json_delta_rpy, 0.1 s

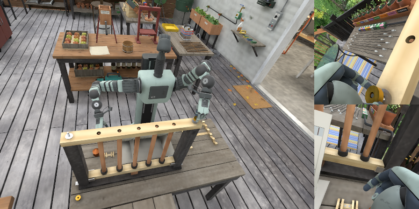R 300 -398 823, 21 45 -87, 91 -42 0, 28, tips 13 11 105, 13 67 105, 5 36 62, -8 34 55. L 542 75 1172, 0 0 -100, -94 34 0, 15, tips 13 -21 104, 13 -57 105, 5 -38 53, -8 -36 47. Base. Camera 1052 -386 1814, -67 29 -68, 26 95 15

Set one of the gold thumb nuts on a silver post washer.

{"left": {"position": {"x": 0.0, "y": 0.0, "z": -2.4}, "grip": 0.00}}
